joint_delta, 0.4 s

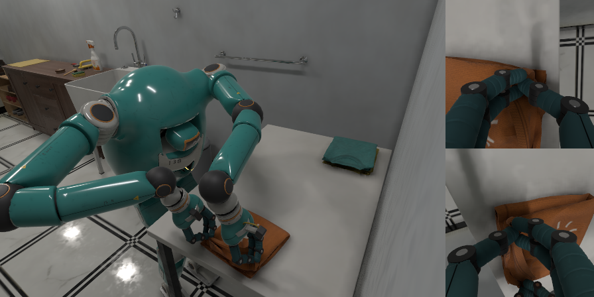R joints 74 78 -56 129 83 -62 -26, 420 -146 828, 12 40 -91, -11 92 38, 0, tips 0 -10 144, 12 -1 145, -12 1 145. L joints 115 2 -80 46 -107 90 -17, 563 -121 828, 24 22 -94, 9 -97 -21, 0, tips 0 7 143, 12 0 145, -12 -2 147. Torso joints 404. Base. Camera 862 -471 1408, -64 59 -50, 70 71 -6

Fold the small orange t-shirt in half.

R483503499499491522495500t500528482i500477485m500478486 L496491495486497496491501t500473481i500522486m500526483 B500500500
